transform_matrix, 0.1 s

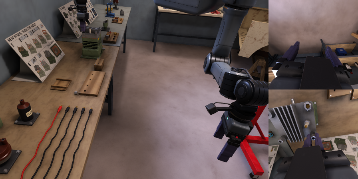R 101 -728 219, 0 0 -100, 74 68 0, 16. L 361 441 192, 12 -4 -99, 87 48 9, 94. Base. Camera 880 488 673, -63 -54 -57, -69 72 8
right matrix: -0.678 0.735 0.001 0.101 0.735 0.678 0.003 -0.728 0.002 0.003 -1.000 0.219; gripper: 0.016
left matrix: -0.471 0.873 0.125 0.361 0.877 0.479 -0.038 0.441 -0.093 0.092 -0.991 0.192; gripper: 0.094
base: 0.000 0.000 0.000

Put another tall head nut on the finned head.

right matrix: -0.253 0.967 0.002 0.102 0.967 0.253 0.002 -0.729 0.002 0.003 -1.000 0.219; gripper: 0.000
